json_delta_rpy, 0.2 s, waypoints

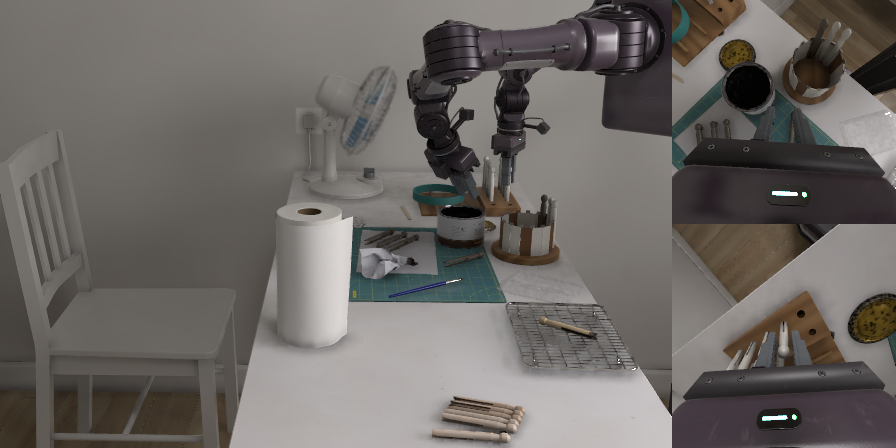R 499 -273 81, -1 0 -100, -12 99 0, 21. L 407 114 153, -15 -54 -83, -96 28 -2, 26. Base. Camera -503 1811 687, 57 -76 -31, -80 -60 0

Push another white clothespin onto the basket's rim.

{"right": {"position": {"x": -0.4, "y": 0.2, "z": -30.8}, "rotation": {"roll": 0.1, "pitch": -0.2, "yaw": 0.0}}, "left": {"position": {"x": -13.4, "y": 6.8, "z": -18.2}, "rotation": {"roll": 16.1, "pitch": -4.6, "yaw": -1.2}}, "base": {"forward": 0.2, "left": 0.0, "turn_left": 0.0}}
